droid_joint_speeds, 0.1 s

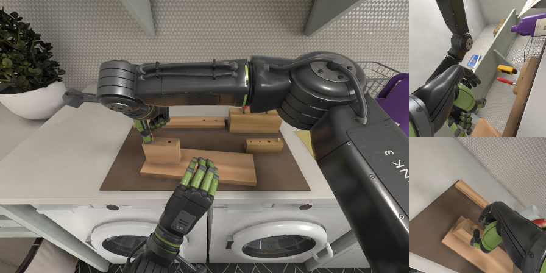R joints 109 -7 -93 82 72 -87 88, 470 148 122, 1 -2 -100, 100 3 1, 10, tips 17 29 106, 18 65 107, 7 43 74, -10 40 66, -21 39 59. L joints -20 8 -35 139 -36 -1 -12, 359 6 102, 99 -14 -4, 5 59 -80, 38, tips 15 -20 124, 21 -73 125, 4 -73 125, -12 -74 122, -28 -76 109. Torso joints 459. Base. Head 0 41. Camera 106 1 438, 75 0 -66, 0 -100 0

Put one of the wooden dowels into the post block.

[0.06, 0.01, 0.08, -0.05, 0.06, -0.06, -0.07, 0.89, 0.000, 0.000, 0.000, 0.000, 0.000, 0.000, 0.000, 0.000, 0.000, 0.000, 0.000, 0.000, 0.000, 0.000, 0.000, 0.01, 0.00, 0.00, -0.01, 0.01, 0.00, 0.00, 0.61, 0.000, 0.000, 0.000, 0.000, 0.000, 0.000, 0.000, 0.000, 0.000, 0.000, 0.000, 0.000, 0.000, 0.000, 0.000, 0.000, 0.000, 0.000, 0.00, 0.00, 0.00]
